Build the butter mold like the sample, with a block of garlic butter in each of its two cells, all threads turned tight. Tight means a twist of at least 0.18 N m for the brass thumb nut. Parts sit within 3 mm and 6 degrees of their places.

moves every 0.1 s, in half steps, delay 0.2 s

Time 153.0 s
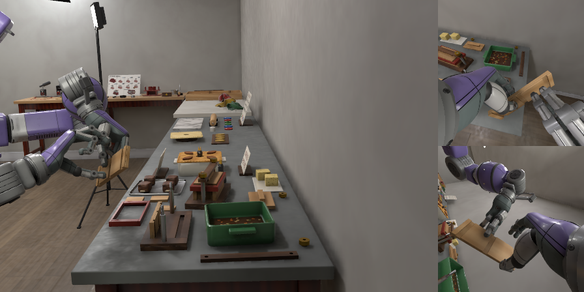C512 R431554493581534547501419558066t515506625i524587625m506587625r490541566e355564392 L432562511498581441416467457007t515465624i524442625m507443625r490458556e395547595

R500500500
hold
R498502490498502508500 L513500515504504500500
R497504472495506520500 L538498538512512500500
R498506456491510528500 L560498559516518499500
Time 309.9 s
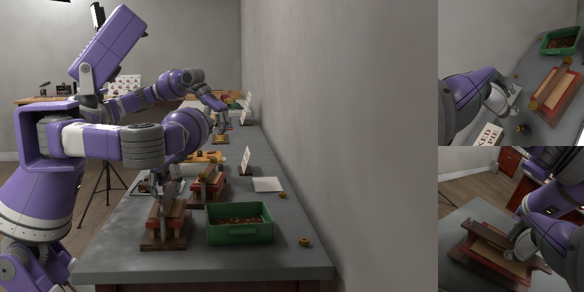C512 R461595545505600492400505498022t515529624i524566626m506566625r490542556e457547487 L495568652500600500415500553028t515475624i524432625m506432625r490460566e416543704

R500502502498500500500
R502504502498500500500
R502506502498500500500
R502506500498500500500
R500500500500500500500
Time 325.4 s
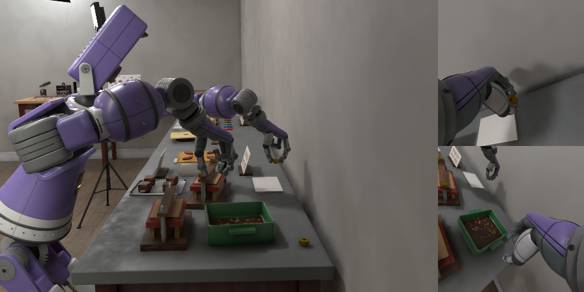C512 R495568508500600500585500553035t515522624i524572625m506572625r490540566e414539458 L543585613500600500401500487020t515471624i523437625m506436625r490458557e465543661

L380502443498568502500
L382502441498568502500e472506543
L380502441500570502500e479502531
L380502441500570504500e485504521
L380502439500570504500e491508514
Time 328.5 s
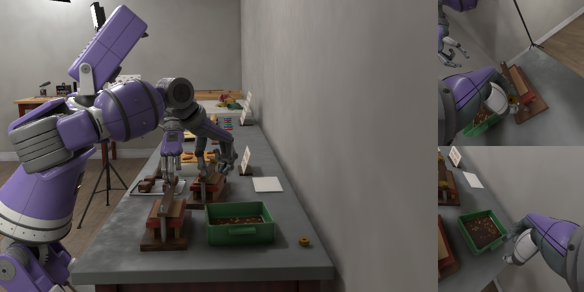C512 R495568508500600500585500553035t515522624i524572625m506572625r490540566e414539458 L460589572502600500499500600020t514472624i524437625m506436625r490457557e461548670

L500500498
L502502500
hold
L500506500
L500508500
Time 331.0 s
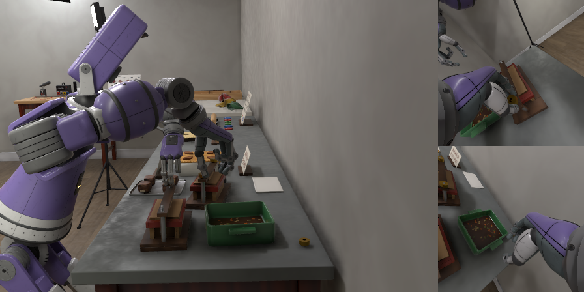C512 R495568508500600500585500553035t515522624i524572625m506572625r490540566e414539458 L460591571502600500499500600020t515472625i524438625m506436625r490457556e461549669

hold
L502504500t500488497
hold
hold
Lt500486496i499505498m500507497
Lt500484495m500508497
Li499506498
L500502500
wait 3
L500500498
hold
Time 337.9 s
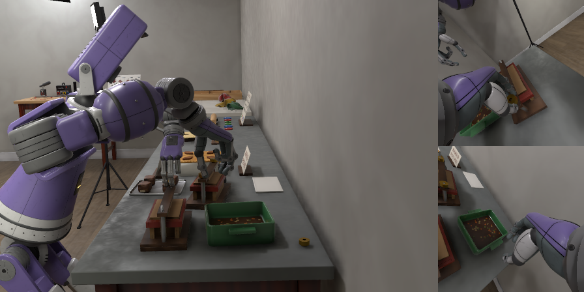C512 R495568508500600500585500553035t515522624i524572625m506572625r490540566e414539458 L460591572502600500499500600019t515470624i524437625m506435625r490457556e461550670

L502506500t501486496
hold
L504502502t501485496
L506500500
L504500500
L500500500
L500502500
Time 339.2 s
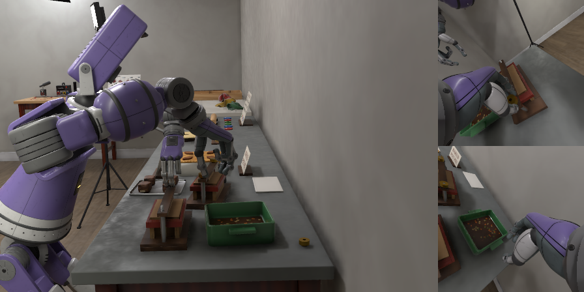C512 R495568508500600500585500553035t515522624i524572625m506572625r490540566e414539458 L460592572502600500499500600019t515471625i523438625m506436625r490457556e461550670

L500502500
hold
L500504500t500485496i499504499
Lt500484495i499505498
L502502498
L502500494
hold
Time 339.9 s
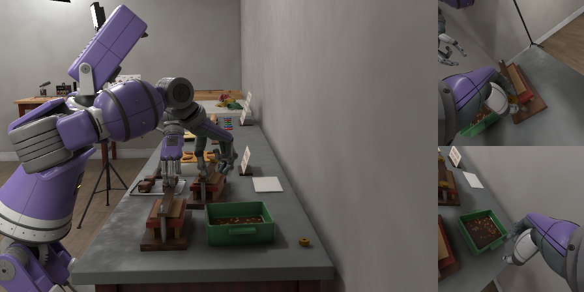C512 R495568508500600500585500553035t515522624i524572625m506572625r490540566e414539458 L460592572502600500499500600019t515471625i523438625m506437625r490457556e461550670

L502498494
L500496496
L498498498
L498500500
L498502498
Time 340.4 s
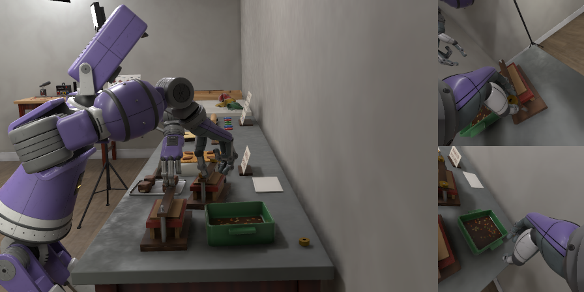C512 R495568508500600500585500553035t515522624i524572625m506572625r490540566e414539458 L461591571502600500499500600019t515472625i523439624m506437624r490457556e462550669

L498504498t500486496i500503499m500506497
L498506500t500488497i500502500m500506498
L498504498t501486497i500503500
L498502496t501484496i499504499m500507498
L496500496t501483495m500508497
L496500500
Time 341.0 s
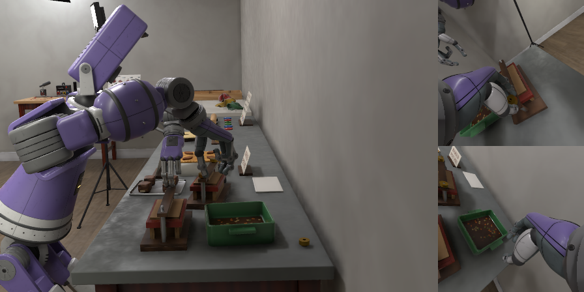C512 R495568508500600500585500553035t515522624i524572625m506572625r490540566e414539458 L460592571502600500499500600019t514472624i524439625m506437624r490457556e461551669

L498502502m500507497
L498502500500500500500
L498504500
hold
L496502498
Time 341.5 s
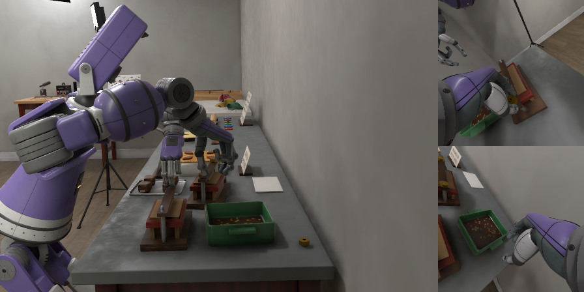C512 R495568508500600500585500553035t515522624i524572625m506572625r490540566e414539458 L460592571502600500498500600019t514471624i523439625m506437624r490457556e461550669

L494500500
L496500500
L498502500
L500504500
hold
L498504500
L496502500
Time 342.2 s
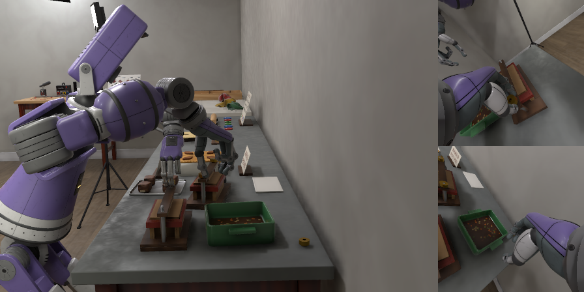C512 R495568508500600500585500553035t515522624i524572625m506572625r490540566e414539458 L460592571502600500499500600019t514471624i523438625m506436624r490457556e461551669

L494500500
L498502500
hold
hold
L500504500t502484496i500505499m500509497
hold
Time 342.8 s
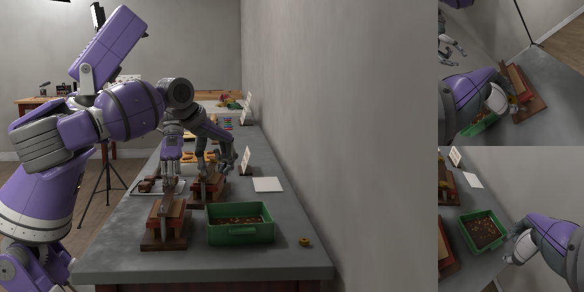C512 R495568508500600500585500553035t515522624i524572625m506572625r490540566e414539458 L460592571502600500498500600019t514471624i523438625m506436624r490457556e461551669

L496502500
L494500502
L498502502
hold
hold
L500504500
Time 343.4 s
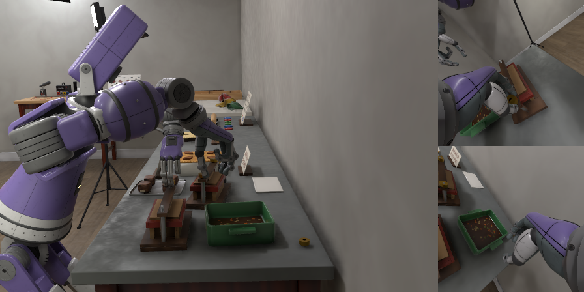C512 R495568508500600500585500553035t515522624i524572625m506572625r490540566e414539458 L460592572502600500499500600019t515471624i524438625m506436625r490457556e461551670

hold
L498502502
L496500504
hold
L496498504
Lt502486496m499510496
L500500502
hold
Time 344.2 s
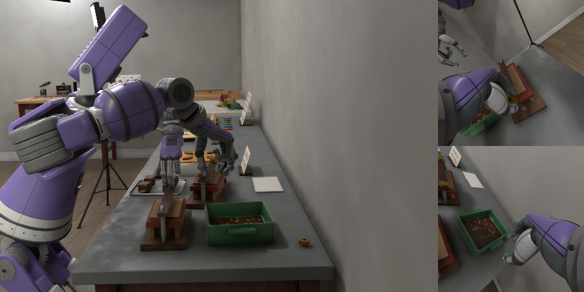C512 R495568508500600500585500553035t515522624i524572625m506572625r490540566e414539458 L460591572502600500499500600019t515470624i524438625m507435625r490457556e461551670

L502502500
L500504500t502487496m500509496
L500504502t502489497i499504498m500508497
Lt501487496i499505498m500509496
L502502504t501485496i499506498
L502500504
L502500502m499510496
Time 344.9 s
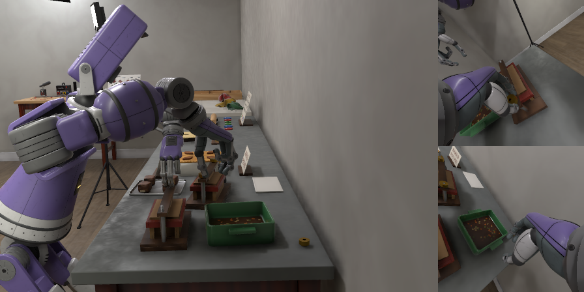C512 R495568508500600500585500553035t515522624i524572625m506572625r490540566e414539458 L460592572502600500499500600019t516471624i524438625m506436625r490457556e461551670

L502502500t501486496
hold
L502504500
hold
L504502502
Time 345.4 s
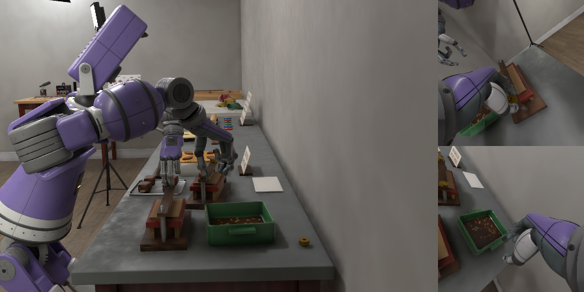C512 R495568508500600500585500553035t515522624i524572625m506572625r490540566e414539458 L460592572502600500499500600018t516470624i525438625m505436624r490457556e461551670

L504500502
hold
L502502500
hold
L502504500
hold
L506502500
L504500500
L502500500
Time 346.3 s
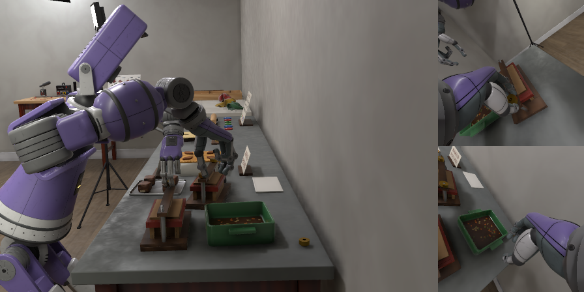C512 R495568508500600500585500553035t515522624i524572625m506572625r490540566e414539458 L460592572502600500499500600018t516470624i525438625m505436624r490457556e461551670

L500502500t499486496i498507498m501509497
hold
L502504500
hold
L506500500
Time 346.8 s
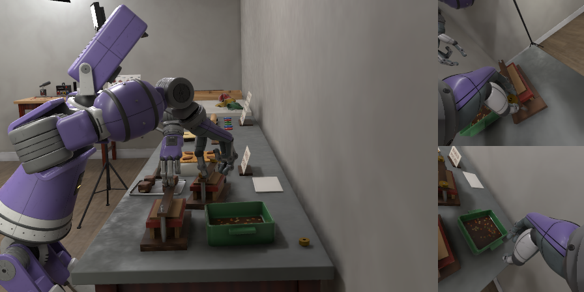C512 R495568508500600500585500553035t515522624i524572625m506572625r490540566e414539458 L460592572502600500499500600019t516470624i524438625m507436624r490457556e461551670

hold
L502502500
hold
L500504500
hold
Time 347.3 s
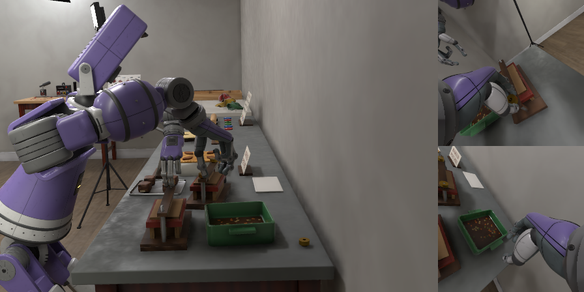C512 R495568508500600500585500553035t515522624i524572625m506572625r490540566e414539458 L460592572502600500499500600019t516471624i524438625m507436625r490457556e461551670

hold
L504502498
L506500496
hold
Lt498485495i499506498m499508497
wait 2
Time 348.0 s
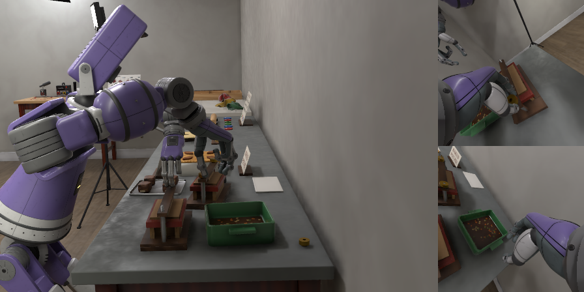C512 R495568508500600500585500553035t515522624i524572625m506572625r490540566e414539458 L461592572502600500499500600019t516471625i524438625m507437624r490457556e461551669

L500500500
hold
hold
hold
L500500500
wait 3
R516510503500512500500t500497500i500503500m500503500 Lt499488497i499504499m500506498
R536522507500524500500t500495500i500505500m500505500 Lt500496499i500501499m500502499
R552534510500534500500i500505500 Lt500501500i500499500m500499500
R562538511500540500500 L500498500t500501500i500499500m500499500
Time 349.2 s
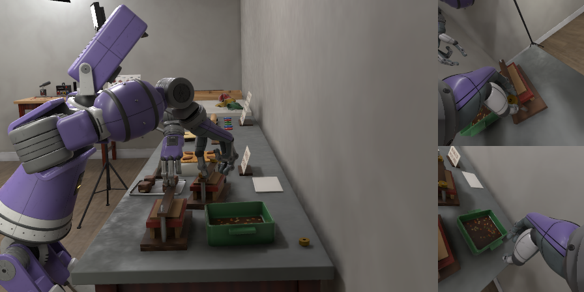C512 R495568508500600500585500552035t515522624i524572625m506572625r490540566e415539458 L461592572502600500498500600019t515471624i524439625m506437624r490457556e461551670

R564540513500542500500 L502480498t500502500i500498500m500498500
R566540513500542500500 L504462500t500502500i500498500m500498500
R566542513500544498500 L506456506500498500500t500505500i500494500m500494500r500501501
R566542513498544498500e561486535 L509464522500492500500t500505500i500493501r500501505
R566542513498544498500 L528468561500478500500i500493501m500495501r500501505
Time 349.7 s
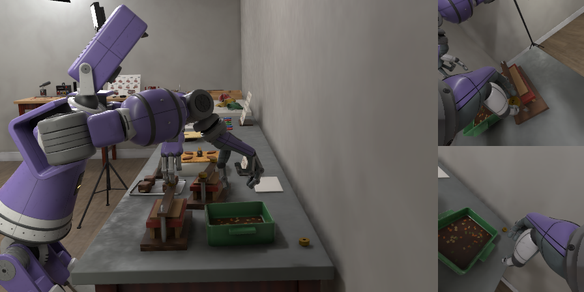C512 R511578511499600501598501519045t514517624i524577625m506577625r490540566e427537463 L461588572502600500499500600024t515474624i524436625m506434625r490457556e461549669

R566538513500544498500 L546472600500464502500r500501505
R564540513500544500500 L555474620500456502500r500501505
R566540513500544500500 L555476622500454500500r500501504e410490590
R566542513498544500500 L555476622500454500500r500501503e411490574
R564542513498542498500 L555476618500456500500e415496563
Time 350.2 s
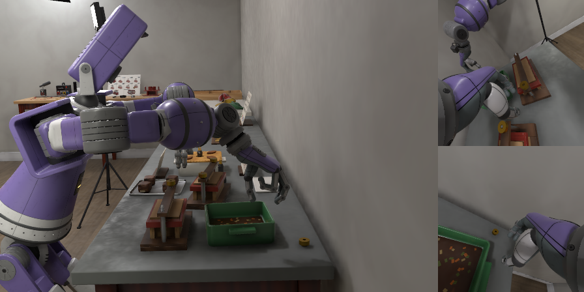C512 R528588515500600501598501480045t514517624i524577625m506577625r490540566e443535473 L469579589502600500477500597036t515479624i524428626m506428626r490459563e450546684

R566540513498544498500 L557476622500456502500e420496551
R566542511500544500500 L555478620500456502500r500500501
R562542511500542500500 L557476622500454500500
R554544510500538500500 L555478620500456500500
R534536507498524498500 L552478610502460500500
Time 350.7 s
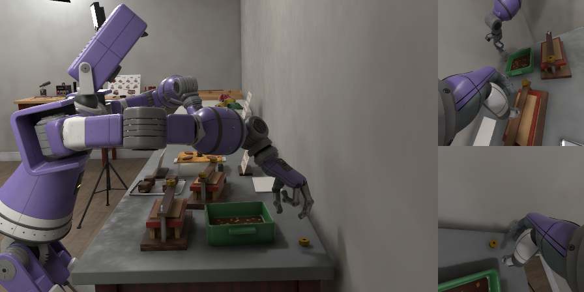C512 R543597518500600500585500448045t514517624i524577625m506577625r490540566e460539492 L481574617501600500444501583036t515479624i524428626m506428626r490460565e428544700

R516532503 L546480600502464500500
R504524498 L533484571500474500500
R500516498 L520490545500482500500
L511496522
hold
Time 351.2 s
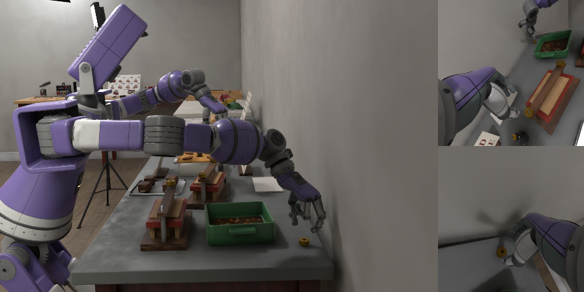C512 R552608519500600500572500430045t514517624i524577625m506577625r490540566e467545504 L495568647500600499417500556036t515479624i524428626m506428626r490460566e419545703

hold
R500500500
hold
hold
R498522500
R498542500e504516504
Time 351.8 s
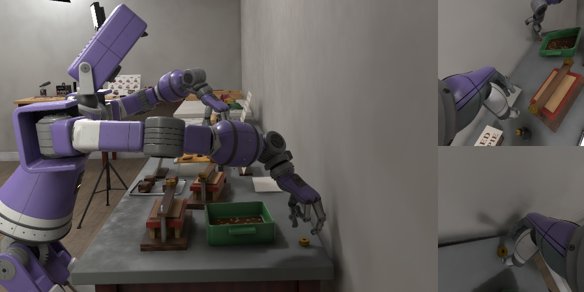C512 R552608519500600500572500430045t514517624i524577625m506577625r490540566e467546504 L496568650500600500415500553036t515479624i524428626m506428626r490460566e419545703

R498546500e504516506
R500534500
R500520500
R500514500
R500506500
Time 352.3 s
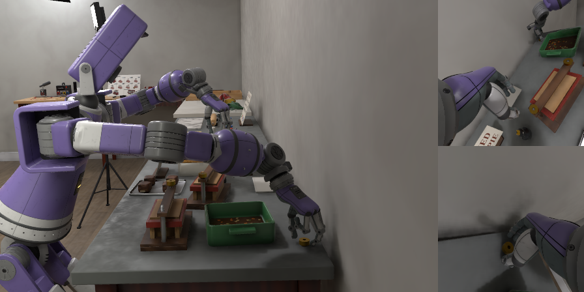C512 R552616519500600500572500430045t514517624i524577625m506577625r490540566e467549505 L496567650500600500415500553036t515479624i524428626m506428626r490460566e419545703

hold
hold
R500500498t501504500i500497500m500498500
Rt501506500i500495500m500496500
hold
Rt500504500i500495500m500496500
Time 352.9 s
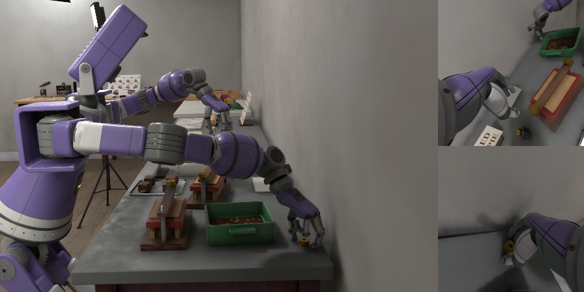C512 R552618519500600500572500430043t515519624i524576625m506576625r490540566e467550505 L496568650500600500415500553036t515479624i524428626m506428626r490460566e419545703

Rt500503500i500495500m500496500
Rt500503500i500495500m500496500
Rt500503500i500495500m500496500
Rt500504500i500495500m500496500
Ri500495500m500496500
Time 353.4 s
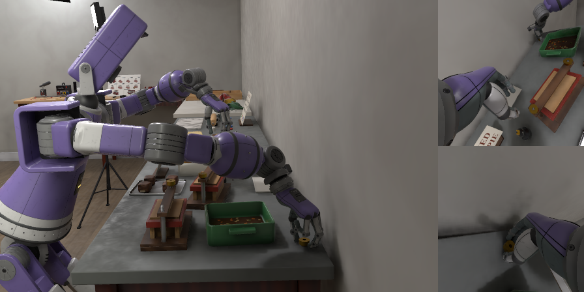C512 R552618519500600500572500430029t515525624i524568625m506570625r490540566e467550505 L496568650500600500415500553036t515479624i524428626m506428626r490460566e419545703

Rt500504500i500495500m500496500
Rt500499500i500499500m500496500
Rm500496501
Rm500496501
Rt500502500i500498500m501500500
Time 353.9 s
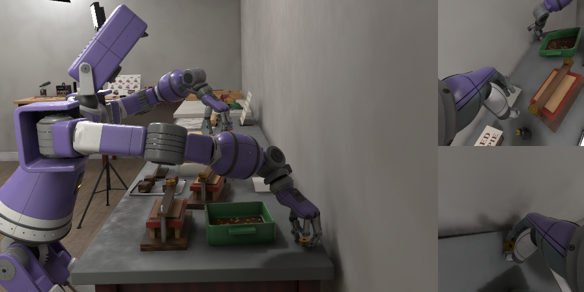C512 R552618519500600500572500430023t515526625i524564626m506564625r490540566e467550505 L496568650500600500415500553036t515479624i524428626m506428626r490460566e419545703

Rt500508499i500496499m500499499
Rr500500497
Rt500506499
Rt501506499m500497499r500500497
Rt501507498i499496499m500497498r500500497
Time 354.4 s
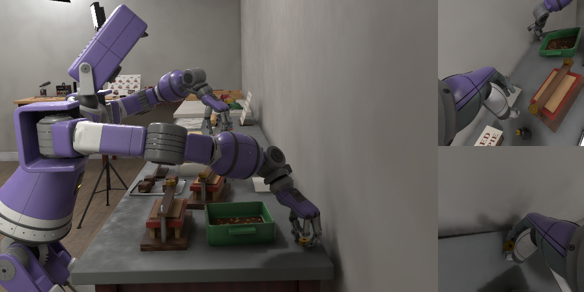C512 R552618519500600500572500430021t515527625i524563626m506564626r490540564e467550505 L496568650500600500415500553036t515479624i524428626m506428626r490460566e419545703

Rr500500497
Rt501509498i499494499m500496498
R500494500r500501497
R496470500
R492438500500498500500
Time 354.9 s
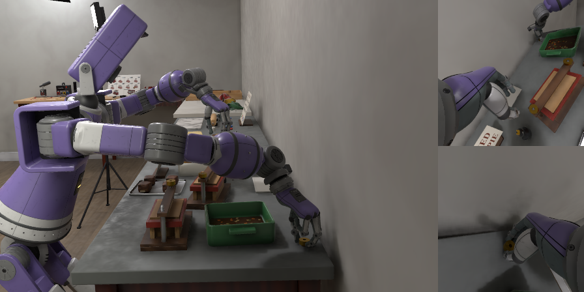C512 R552618519500600500572500430021t515527624i524563626m506563625r490540560e467550505 L496568650500600500415500553036t515479624i524428626m506428626r490460566e419545703

R480410499500492500500t501510498m500496499r500501498
R468394501502488500500i499494498e474438453
R460386498502488500500t501511498m500495499e468436451
R456390498500488502500t501511497r500501499e466440457
R448404498500486502500e462450456
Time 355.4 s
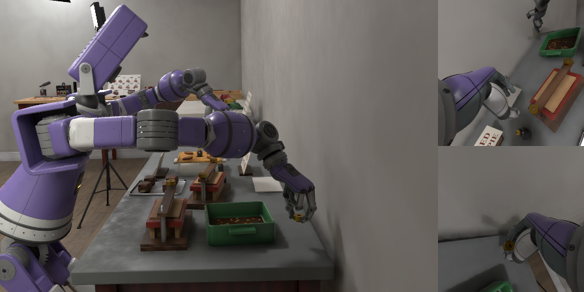C512 R548601519501600500575500434021t515527624i524563626m506563625r490542557e464541498 L496568650500600500415500553036t515479624i524428626m506428626r490460566e419545703

R436420499500486502500e454458450 Le498492502
R414450496500486502500e446474440
R398476496500488502500e441488436
R392494496500488502500e435498433
R402500498500490502500e442502446
